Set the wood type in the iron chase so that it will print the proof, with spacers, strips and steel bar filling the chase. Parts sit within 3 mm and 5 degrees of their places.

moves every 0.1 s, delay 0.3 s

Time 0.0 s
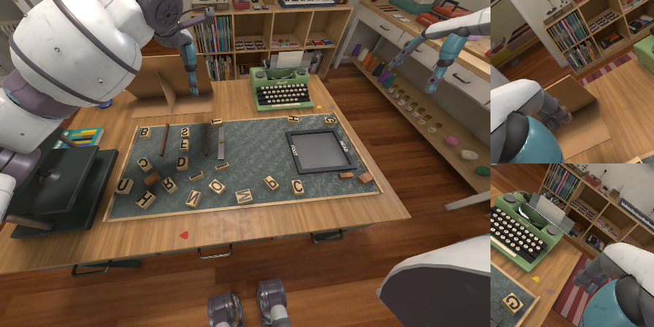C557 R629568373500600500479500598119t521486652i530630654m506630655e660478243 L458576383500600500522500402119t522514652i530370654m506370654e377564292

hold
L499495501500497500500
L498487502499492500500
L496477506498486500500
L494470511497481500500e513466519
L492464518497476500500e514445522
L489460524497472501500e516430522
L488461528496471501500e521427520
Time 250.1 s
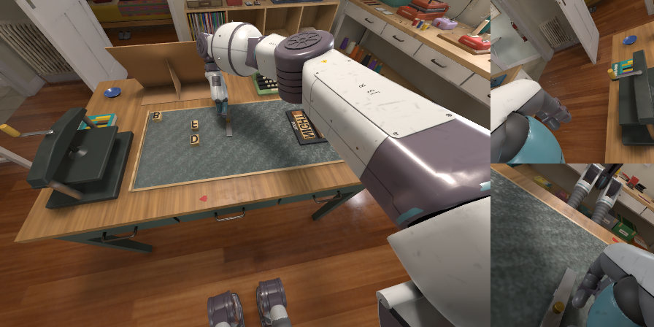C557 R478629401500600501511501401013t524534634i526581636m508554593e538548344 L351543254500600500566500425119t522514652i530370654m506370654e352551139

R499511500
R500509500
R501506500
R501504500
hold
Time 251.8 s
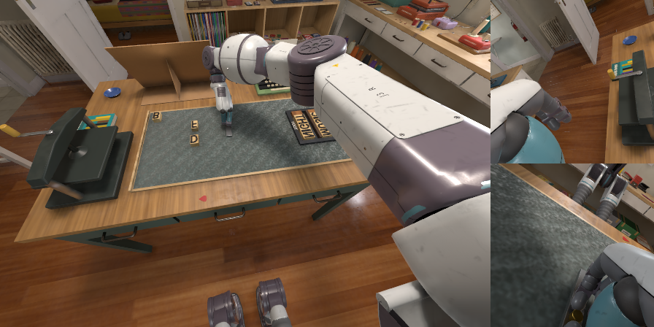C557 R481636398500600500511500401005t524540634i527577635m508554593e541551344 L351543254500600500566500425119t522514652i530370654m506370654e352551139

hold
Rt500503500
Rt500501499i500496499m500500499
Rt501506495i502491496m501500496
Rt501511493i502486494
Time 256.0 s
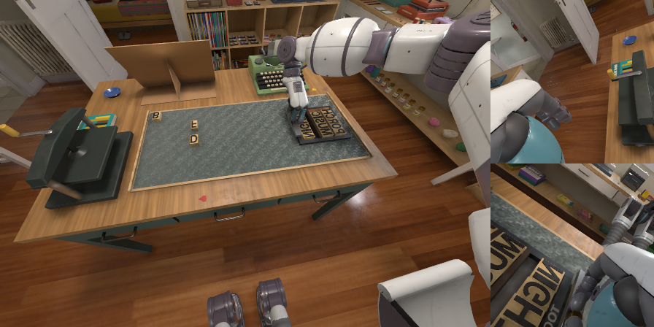C557 R555626388500600500515500401000t525546633i527575636m509556578e611537333 L351543254500600500566500425119t522514652i530370654m506370654e352551139

R499502504498499500500
R498507507497499501500
R498511506
R499510503
R503507501500500500500
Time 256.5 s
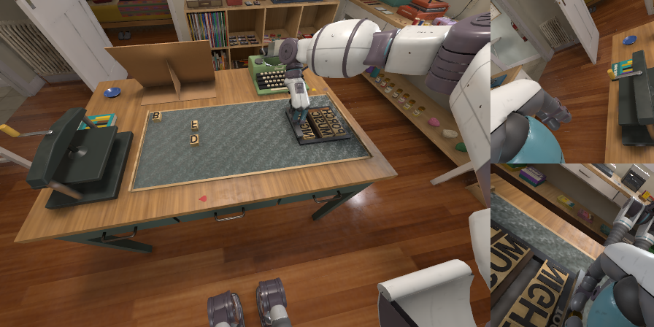C557 R555627389499600499515499401000t525546633i527575636m509556578e608539334 L351543254500600500566500425119t522514652i530370654m506370654e352551140

R506503500499500500500
R509501500
R510499501
R511499502
R511498502e504496498
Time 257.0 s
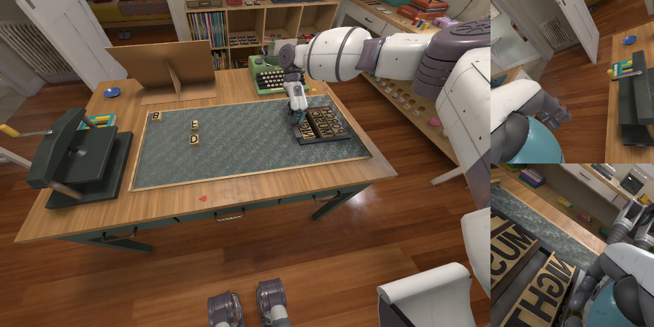C557 R556632390499600496516497401000t525546633i527575636m509556578e607541334 L351543254500600500566500425119t522514652i530370654m506370654e352551139

R510498502
R510498502
R508499501
R506499500501500500500
R502499499503500500500
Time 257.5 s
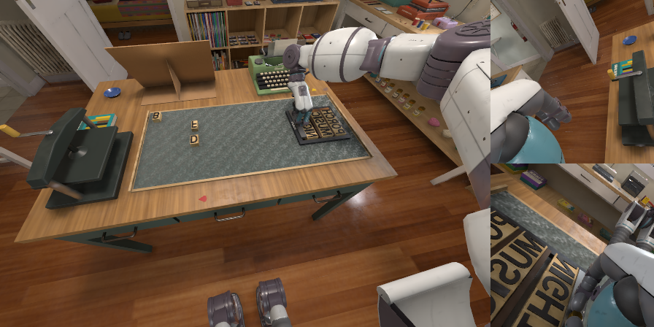C557 R562632391499600496516497401000t525546633i527575636m509556578e610541333 L351543254500600500566500425119t522514652i530370654m506370654e352551139

R501500498505500500500
R502500495504500501500
R502500492
R502499493
hold
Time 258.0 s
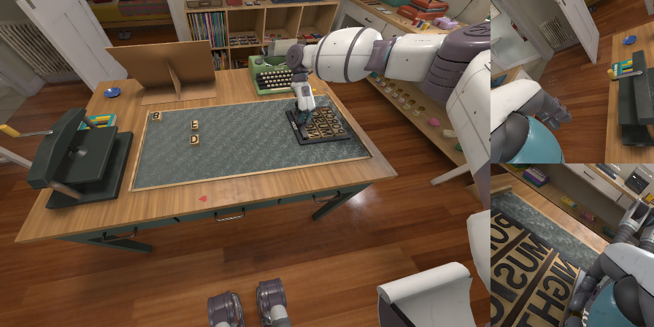C557 R564633391498600501516501401000t525546634i527575636m509556578e613540331 L351543254500600500566500425119t522514652i530370654m506370654e352551139

hold
hold
R501499498
R501499497
hold
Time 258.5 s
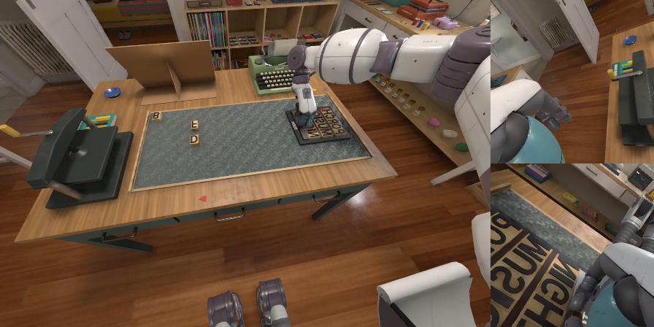C557 R564633389498600502515502401000t525545634i527575636m509556578e615540330 L351543254500600500566500425119t522514652i530370654m506370654e352551139

hold
R500500499
R500502500
R500503500
R500504500499499499500
R500504500497500499500
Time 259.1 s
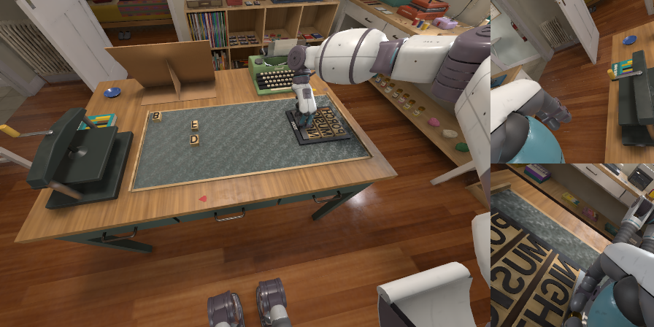C557 R564633389498600502515502401000t525545634i527575636m509556578e615541330 L351543254500600500566500425119t522514652i530370654m506370654e352551139

R500504500496500499500e491502505
R500502500e494500503
Re498498501
hold
hold
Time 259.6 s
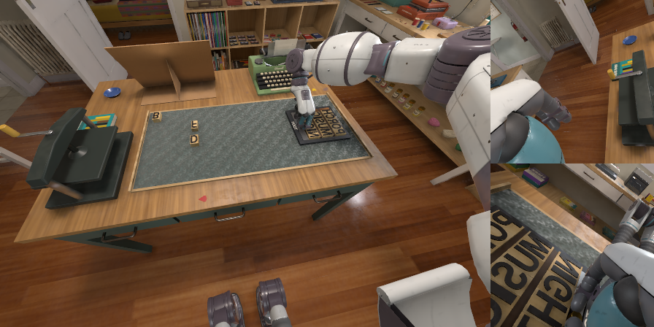C557 R564635389499600497516498401000t525545634i527575636m509556578e612542332 L351543254500600500566500425119t522514652i530370654m506370654e352551139

hold
R500501500t501508496i501493496
Rt500499500i500499500
Ri500501500
Rt500499500
Rt500499500i500501500
Rt500499500i500501500
Rt500494500i499505499m500500501
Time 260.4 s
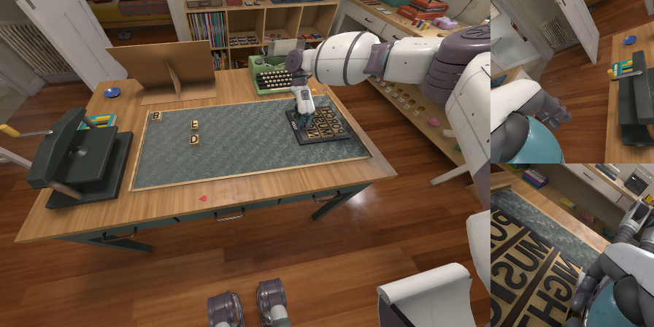C557 R564635390499600498516498401002t525543634i527576636m509556578e612541332 L351543254500600500566500425119t522514652i530370654m506370654e352551139

Rt500491500i499507499m500499507
Rt499493499m500498509
Rt499497500i500501500m500498509
R500498500t499500500i500498500m500500507
R500493500t500501500m500501505
R500488500501500500500
